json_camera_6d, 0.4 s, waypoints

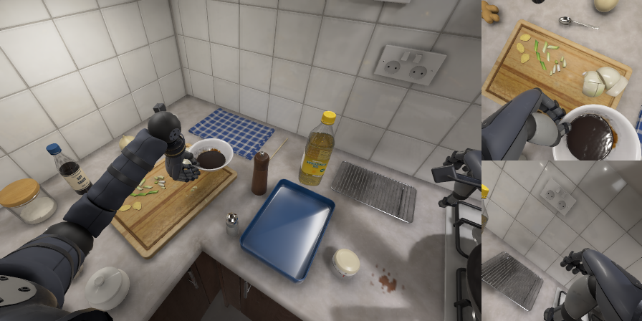R 443 47 483, 18 42 89, 44 -84 31, 80, tips 15 -1 124, 21 94 125, 4 95 125, -13 95 122, -27 96 107. L -146 18 720, 57 22 80, 72 -60 -35, 0, tips 19 -41 123, 21 -56 126, 5 -50 126, -13 -47 122, -28 -49 109. Base. Head 18 45. Camera 637, 0 -71 -71
{"right": {"position": [0.443, 0.047, 0.483], "rotation": [-0.880, -0.337, 0.336, 0.441, -0.842, 0.311], "gripper": 0.080, "thumb": [0.015, -0.001, 0.124], "index": [0.021, 0.094, 0.125], "middle": [0.004, 0.095, 0.125], "ring": [-0.013, 0.095, 0.122], "little": [-0.027, 0.096, 0.107]}, "left": {"position": [-0.146, 0.018, 0.720], "rotation": [-0.402, -0.769, 0.497, 0.719, -0.601, -0.348], "gripper": 0.000, "thumb": [0.019, -0.041, 0.123], "index": [0.021, -0.056, 0.126], "middle": [0.005, -0.050, 0.126], "ring": [-0.013, -0.047, 0.122], "little": [-0.028, -0.049, 0.109]}, "base": [0.000, 0.000, 0.000], "head": [0.321, 0.785]}

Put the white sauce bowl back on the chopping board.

{"right": {"position": [0.443, 0.048, 0.483], "rotation": [-0.880, -0.337, 0.336, 0.441, -0.842, 0.311], "gripper": 0.080, "thumb": [0.015, 0.000, 0.124], "index": [0.021, 0.094, 0.125], "middle": [0.004, 0.095, 0.125], "ring": [-0.012, 0.095, 0.122], "little": [-0.027, 0.096, 0.107]}, "left": {"position": [-0.147, 0.035, 0.733], "rotation": [-0.406, -0.771, 0.491, 0.718, -0.601, -0.351], "gripper": 0.000, "thumb": [0.019, -0.078, 0.101], "index": [0.019, -0.029, 0.113], "middle": [0.005, -0.037, 0.118], "ring": [-0.013, -0.047, 0.122], "little": [-0.028, -0.049, 0.109]}, "base": [0.000, 0.000, 0.000], "head": [0.320, 0.785]}
